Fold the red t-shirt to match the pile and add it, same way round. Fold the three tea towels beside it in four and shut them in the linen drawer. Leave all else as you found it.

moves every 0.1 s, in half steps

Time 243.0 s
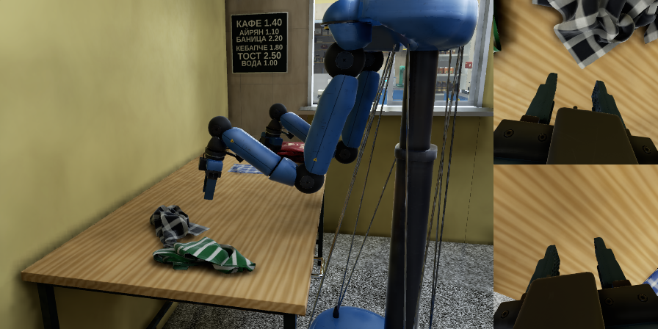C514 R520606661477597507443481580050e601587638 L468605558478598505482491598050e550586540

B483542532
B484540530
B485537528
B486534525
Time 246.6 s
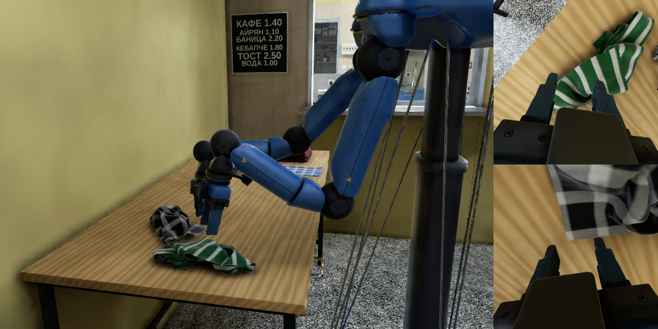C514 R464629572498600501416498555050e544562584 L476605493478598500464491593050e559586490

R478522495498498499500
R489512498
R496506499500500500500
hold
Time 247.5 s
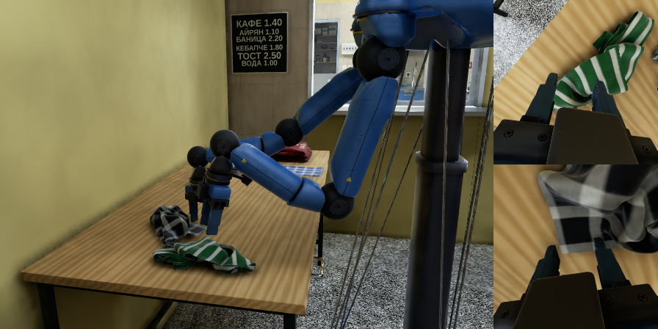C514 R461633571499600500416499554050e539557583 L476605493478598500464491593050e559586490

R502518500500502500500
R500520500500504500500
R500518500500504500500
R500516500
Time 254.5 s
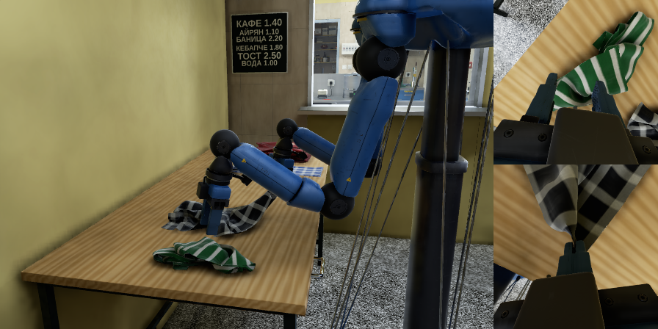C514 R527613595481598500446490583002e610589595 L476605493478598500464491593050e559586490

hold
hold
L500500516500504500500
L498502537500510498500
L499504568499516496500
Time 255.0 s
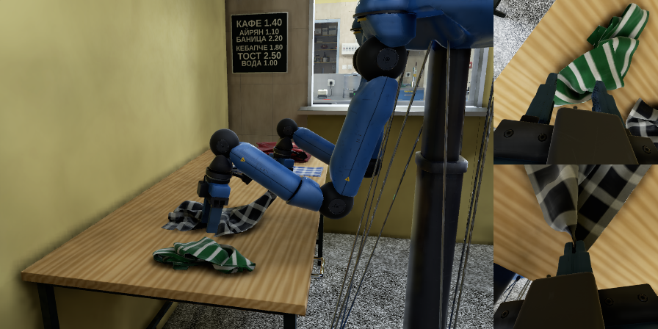C514 R527613595481598500446490583002e610589594 L475606498479598501469492595050e558586491

L499506593499522494500
L499508601499528494500
L498510599499528494500
L499514593499528494500
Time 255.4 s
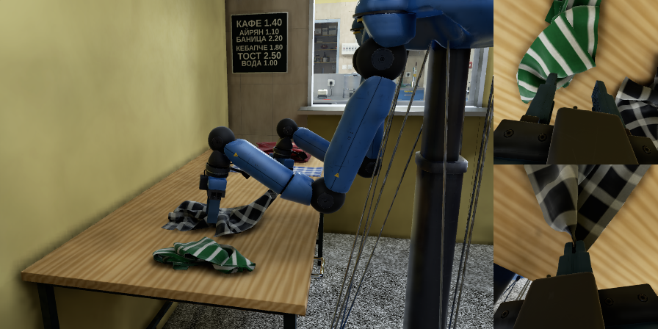C514 R527613595481598500446490583002e610589595 L475608520484599503488495599050e555584497

L501516586499528494500
L502516578499526494500
L502518569499520494500
L502520563499516494500
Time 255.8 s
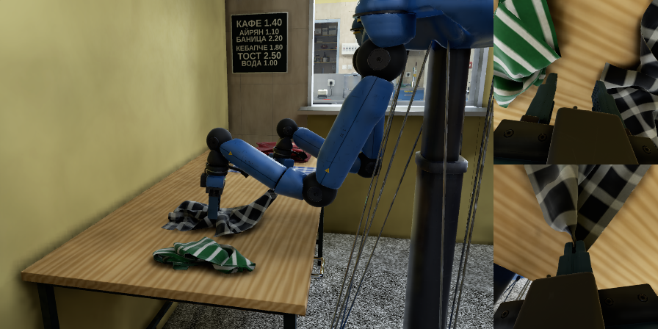C514 R527613595481598500446490583002e610589595 L476612537489599504506497600050e551582503

L503524559499512494500
L503528557499510494500
L502532553498512492500
L503534549498512492500
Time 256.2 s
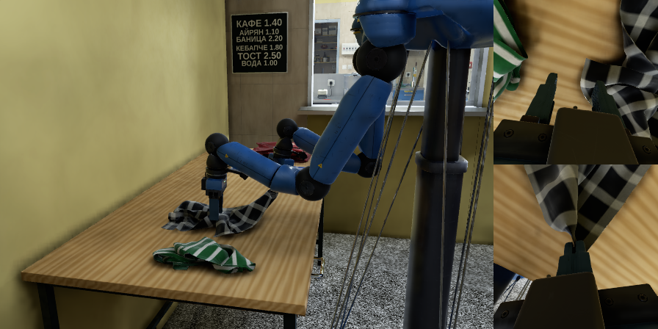C514 R527613595481598500446490583002e610589594 L476619549495600502515498599050e547580509

L502536545499512494500
L502538536497510495500
L505536530497510495500
L503528520499508496500
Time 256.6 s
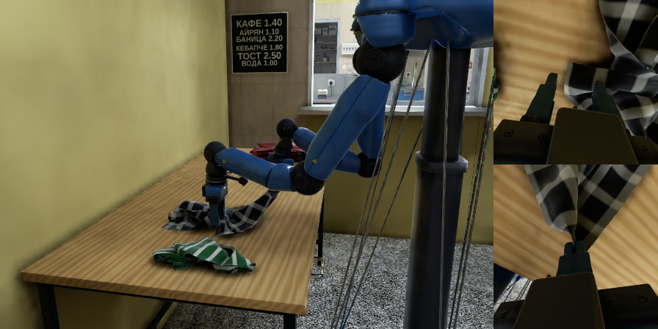C514 R527613595481598500446490583002e610589594 L477627557500600500522500597050e544577514

L502518510500504498500
hold
hold
L500500500
hold
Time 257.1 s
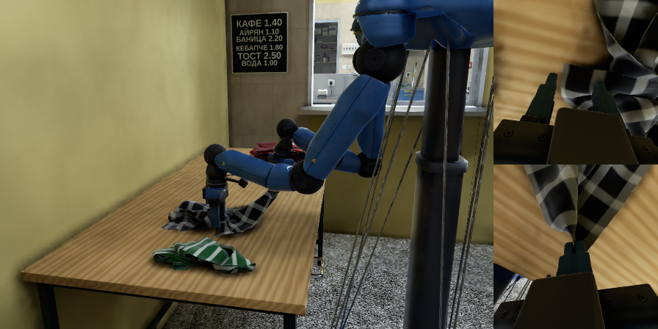C514 R527613595481598500446490583002e610589594 L477629558500600500523500597050e544577514

L500500500500500500492
L500504500
L501510498
L501520498
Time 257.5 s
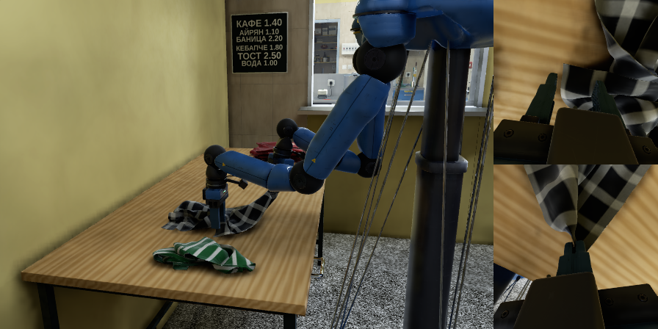C514 R527613595481598500446490583002e610589594 L477630558500600500523500597050e544577514

L501526498
L501526498
L501524498
L500522500
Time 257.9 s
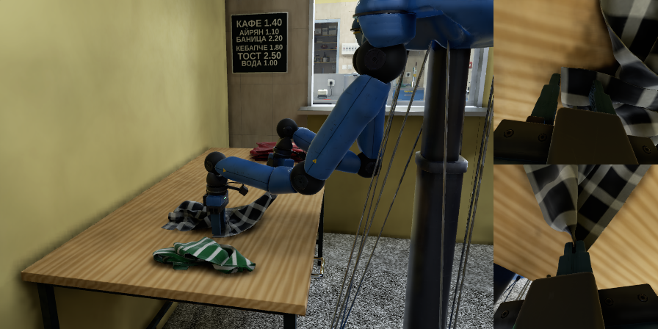C514 R527613595481598500446490583002e610589594 L477635557500600500523500597042e545577514

L500518500
L500510500
L500506500
hold
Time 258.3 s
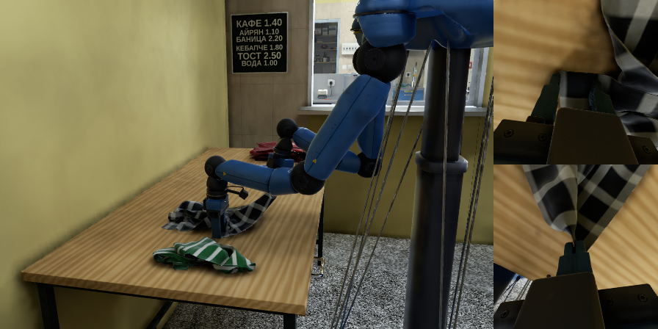C514 R527613595481598500446490583002e610589595 L477638557500600500523500597042e544577514

hold
hold
hold
L502504500500500498497
hold
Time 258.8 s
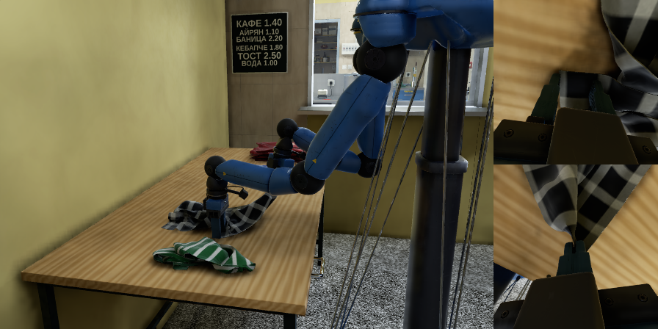C514 R527613595481598500446490583002e610589594 L477638557500600500523500597042e544577514

hold
L500504500500500500497
hold
L502504500500500500497
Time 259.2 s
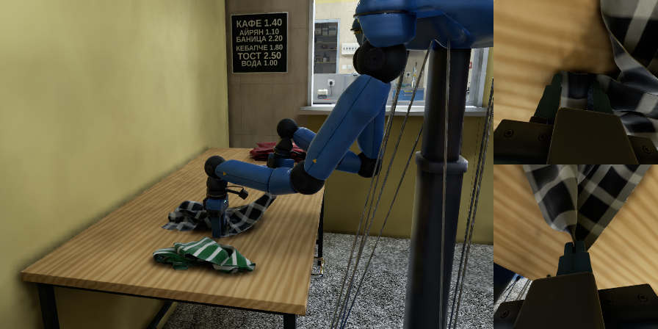C514 R527613595481598500446490583002e610589595 L477638557500600500523500597035e544577514

hold
L502504500500500500497
hold
L502504500500500498497
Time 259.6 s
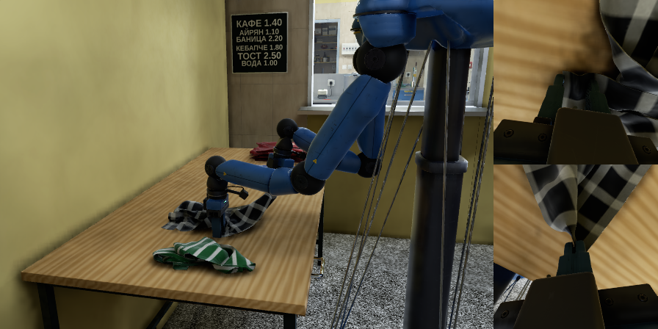C514 R527613595481598500446490583002e610589594 L477638557500600500523500597029e545577514

hold
L501504498500500500497
hold
L502504500500500498497
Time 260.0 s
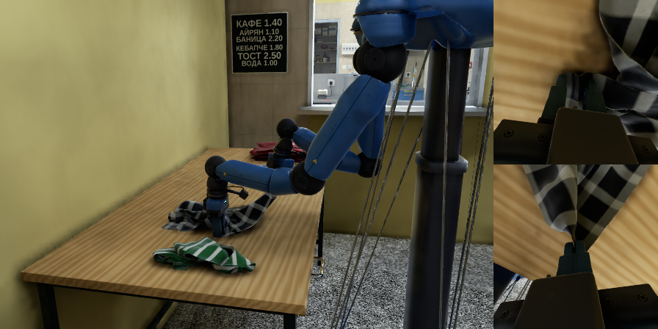C514 R527613595481598500446490583002e610589595 L477638557500600501523500597024e545577514

hold
L500504500500500500497
hold
L502504500500500500497
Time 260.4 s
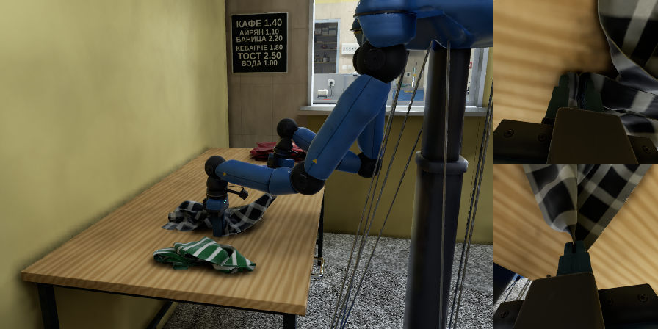C514 R527613595481598500446490583002e610589594 L477638557500600501523499597018e544577514

hold
L501504498500500498497
hold
L502504500500500500497
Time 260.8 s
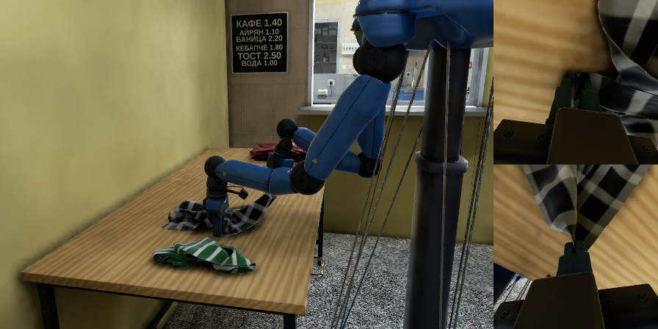C514 R527613595481598500446490583002e610589594 L477638557500600501523499597013e544577514

hold
L502504500500500498497
hold
L500504498500500500497
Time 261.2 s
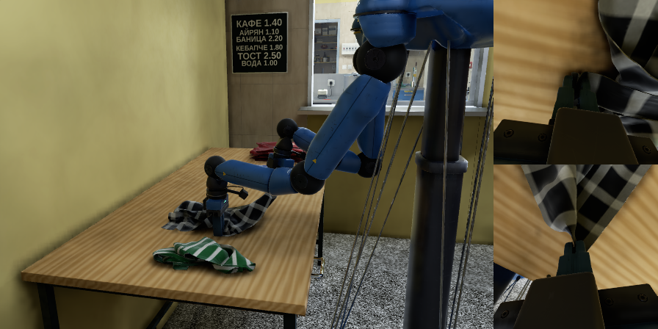C514 R527613595481598500446490583002e610589594 L477638557501600501523499597006e544577514

hold
L501504498498500500497
hold
L501504498500500498500
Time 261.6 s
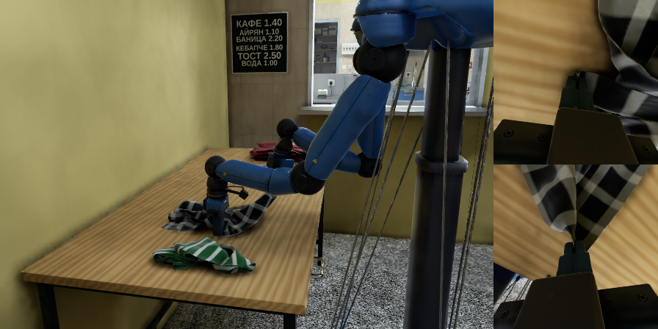C514 R527613595481598500446490583002e610589595 L477638557500600500523500597003e544577514

hold
hold
L501504498500500500507
hold
hold
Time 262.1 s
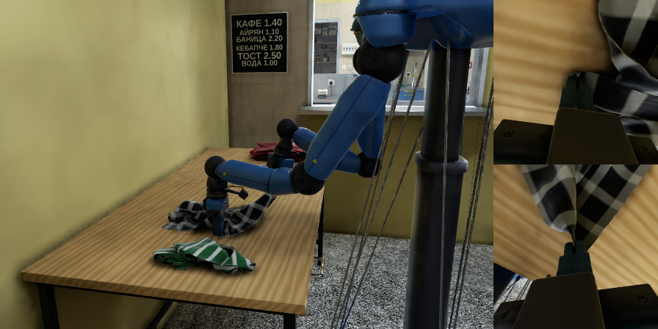C514 R527613595481598500446490583002e610589595 L477638557500600501523499597003e544577514

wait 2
R500496500 L501500498
R500486500e500488500 L501490498e500486500
R500474498e500472500 L500476500e498470500
R500462498e500462500 L500462500e499460502
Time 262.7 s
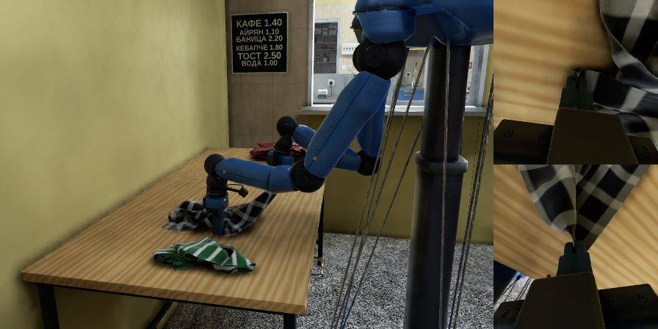C514 R526610595481598500446490583002e610586594 L477635557501600501523499597003e544574514

R502452500e498460500 L502450500e500458500
R502448501e496458501 L502448500e500458500
R500452500e496458501 L500452500e498458500
R500456500e498458500 L500458500e498458500
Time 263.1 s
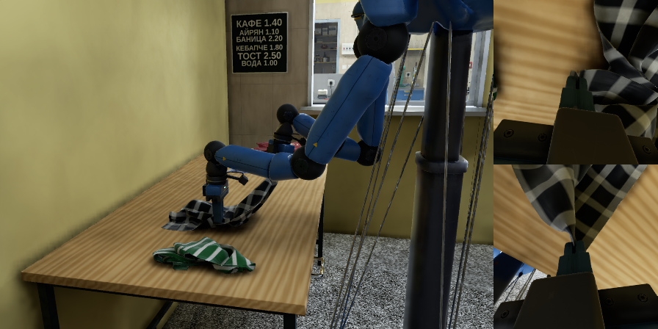C514 R527599595481598500446490583002e609577595 L477625557500600501523499597003e545565514

R500460500e502460500 L500460500e498458500
R500462500e502460500 L500460500e500458500
R500458500e500460500 L500458500e500458500
R502460500e500460500 L500460500e500458500
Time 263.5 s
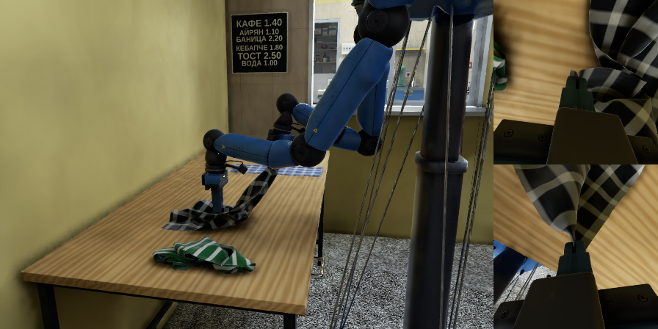C514 R527590595481598500446490583002e609568595 L477615557500600501523499597003e544556514

R500462500e502460500 L502462500e500460500
R500460500e500460500 L502460500e500460500
R500458500e500460500 L500460500e500458500
R500466500e504460499 L500466500e498458500
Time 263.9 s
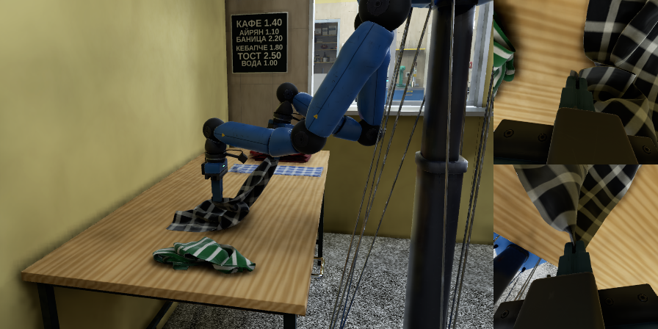C514 R527581595481598500446490583002e609559595 L477607557500600501523499597003e545547514

R500480500e506466501 L500478500e498466500
hold
hold
R500498500
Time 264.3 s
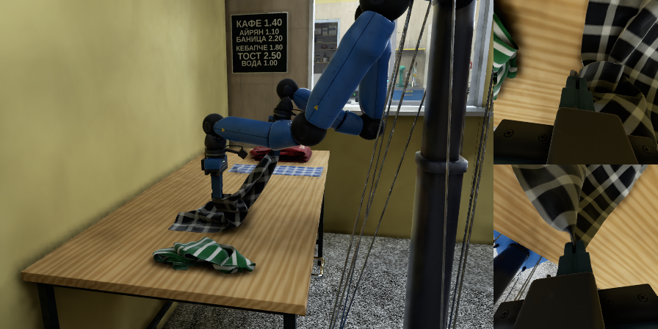C514 R527579595481598500446490583002e610554595 L477604557500600501523499597003e544542514

hold
hold
hold
hold
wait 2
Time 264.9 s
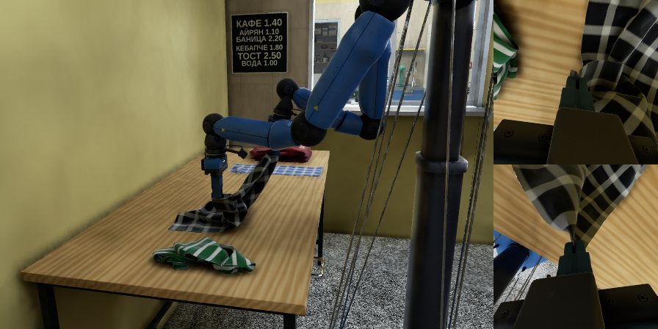C514 R527579595481598500446490583002e610554595 L477604557500600501523499597003e544542514

R500498500500500502500 L498488499500496502492
R500494502501498504500 L493476497503490503500
R499488504501498506500 L485458495506482507500
R495482505500498510500 L478440493508474508500
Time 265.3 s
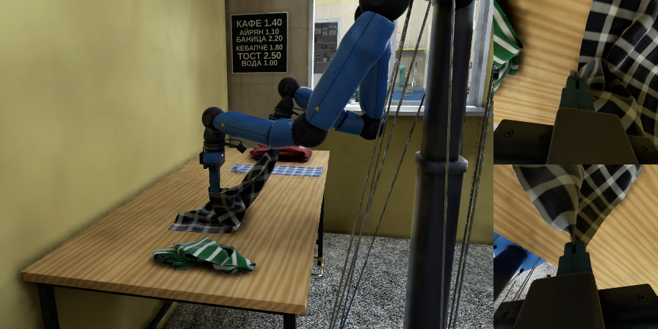C514 R526577595478597500445487583002e611554594 L475597556496600503513497599002e545543513

R491476504501498512500 L473430492509470510500
R489472505503496512500 L472428492509468512500
R487470507503496512500 L470428493509468512500
R485468508501496512500 L467428491509470510500
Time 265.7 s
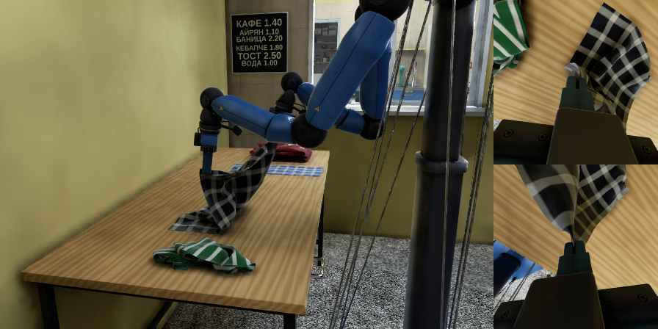C514 R524571597469595500444481581002e612554594 L468581555486599508490490599002e544543512

R481464506503496512500 L466428494509472510500
R477458505503498514500 L464426494508476508500
R473452506504498516500 L462426494508478508500
R469448507504496516500 L460426495508480508500
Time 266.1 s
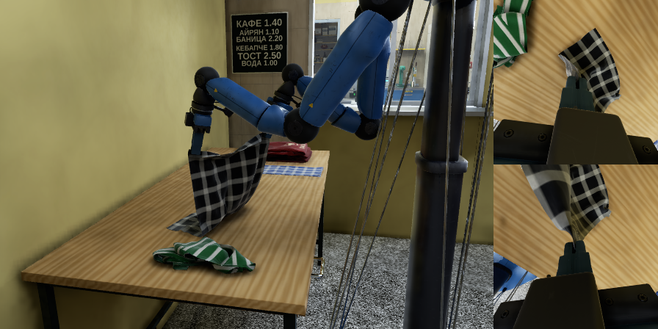C514 R518561598459591502445474579002e608554594 L460565553478597511473482595002e539540512

R463444509504496516500 L460426495508482506500
R459440509504498516500 L458426495508482506500
R457436510504498518500 L456426496508480506500
R455434510504496518500 L456426496510480506500
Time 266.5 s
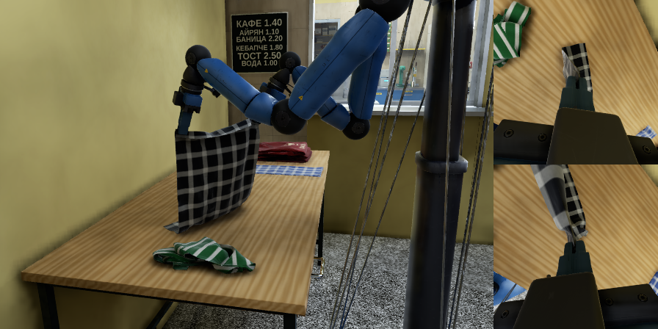C514 R509548600448585503447465577002e598554595 L451548552471595514460475588002e531534514

R455432510504496516500 L456426496510482508500
R457432510504498516500 L456428496508482506500
R459432508502498516500 L455428494505484503500
R456432506502498516500 L454428494504486501500
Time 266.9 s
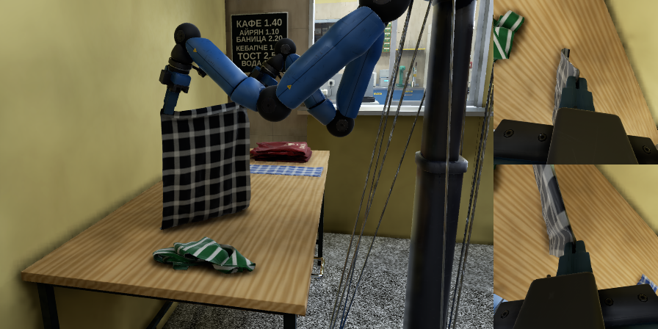C514 R499533602438578503449457575002e585552596 L441532551466593515451469581002e522525516

R455432502502500518500 L454428496504486499500
R455430500502500518500 L454430496502486500500
R454430498502498516500 L454432496502488500500
R456436498501498514500 L456436496502490501500
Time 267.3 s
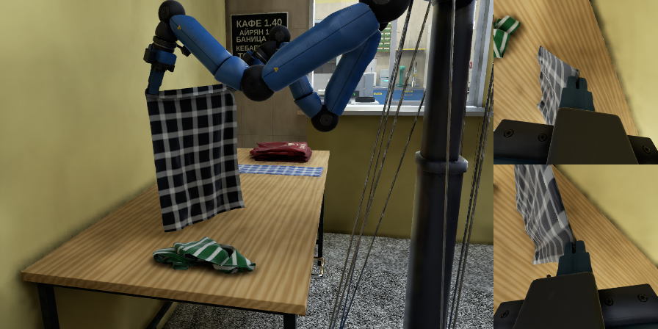C514 R489518602429570504454450574002e571547597 L430517551466593513443468575002e511512519

R469450499501500512500 L467452497502492501500
R482468500 L479470499502494500500
R492484500501500504500 L492486500
hold
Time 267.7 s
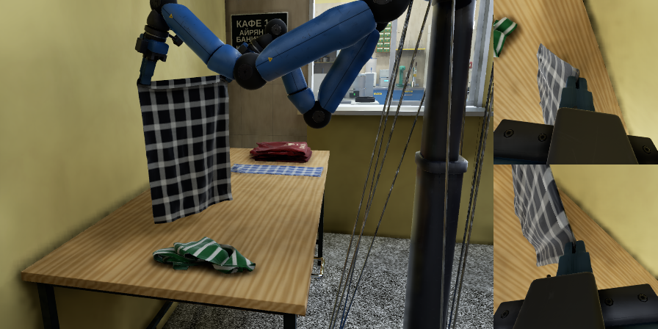C514 R485512602426567504457448574002e565544597 L426512551466593513440467573002e507504519

hold
hold
hold
hold
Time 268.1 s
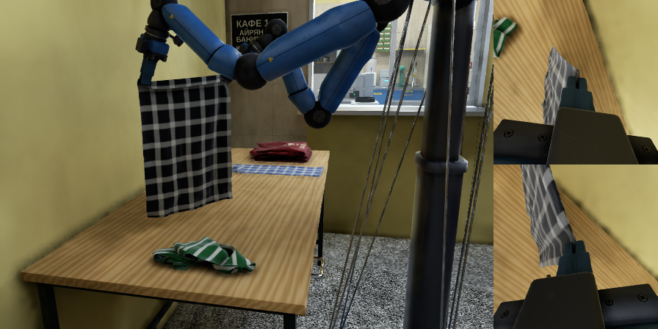C514 R485512602426567504457448574002e565544597 L426512551465593513440467573002e507504519

hold
hold
hold
hold
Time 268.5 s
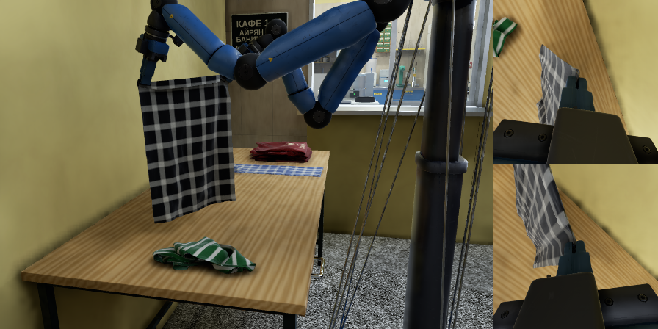C514 R485512602426567504457448574002e565544597 L426512551465593513440467573002e507504519

hold
hold
hold
hold
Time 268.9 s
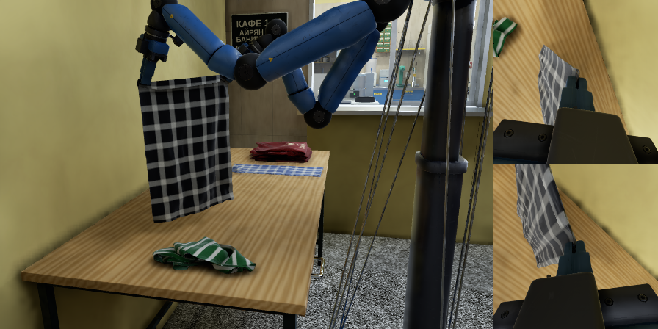C514 R485512602426567504457448574002e565544597 L426512551465593513440467573002e507504519

hold
R502498500
hold
hold
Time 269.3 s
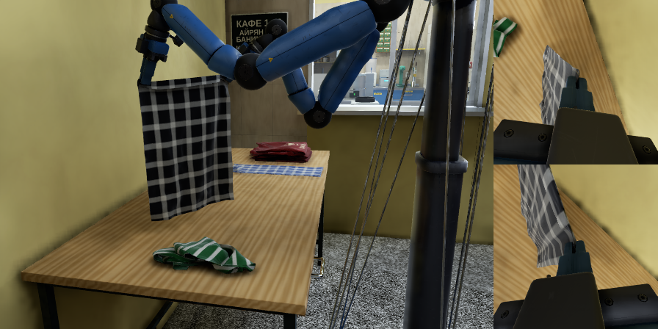C514 R485512602426567504457448574002e565544597 L426512551465593513440467573002e507504519

hold
hold
hold
hold
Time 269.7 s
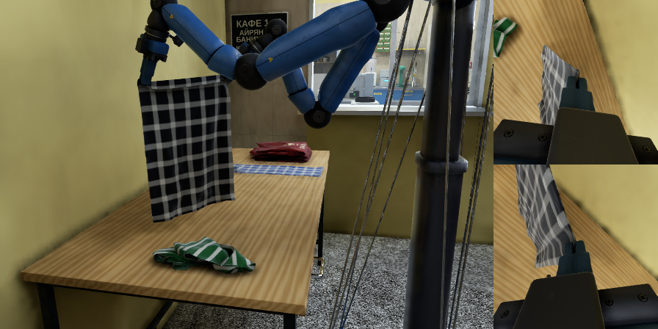C514 R485512602426567504457448574002e565544597 L426512551465593513440467573002e507504519

hold
hold
hold
hold
hold
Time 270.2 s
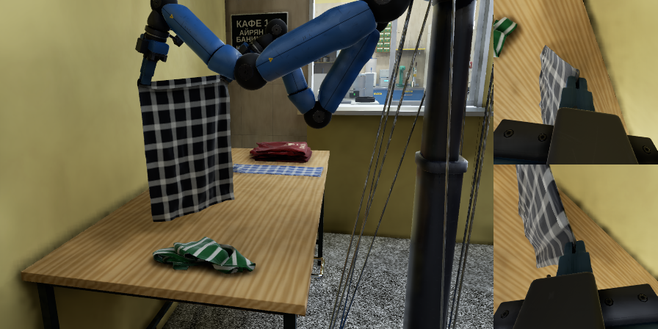C514 R485512602426567504457448574002e565544597 L426512551465593513440467573002e507504519

hold
hold
hold
hold
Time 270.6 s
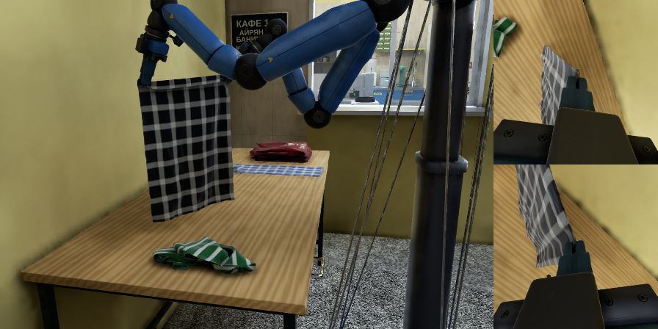C514 R485512602426567504457448574002e565544597 L426512551465593513440467573002e507504519

hold
hold
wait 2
B500499496
B502497488
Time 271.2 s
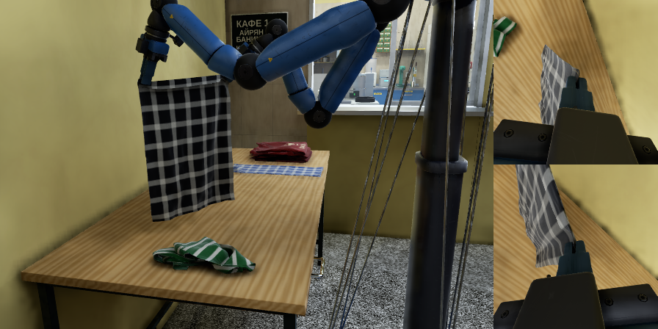C514 R486512603426567505457448574002e565544598 L426512552466593514441467574002e507504520

B503495478
B504493469
B505491459
B507489450
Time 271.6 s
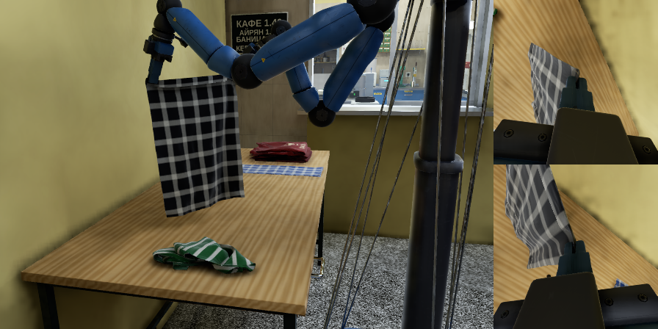C514 R492512620427567513466448578002e570544605 L428512576467593517449467580002e505504533

L501498504 B507487444
B508485437
B508484432
B509483427
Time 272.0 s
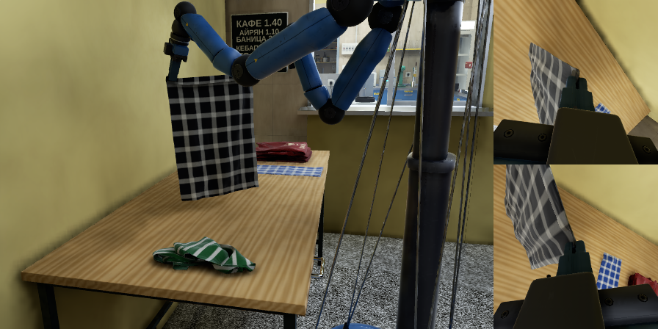C514 R509512650431567527482448583002e582544620 L437512620471593523466467588002e504504561

B509483424
B509482422
B509482421
B510482422
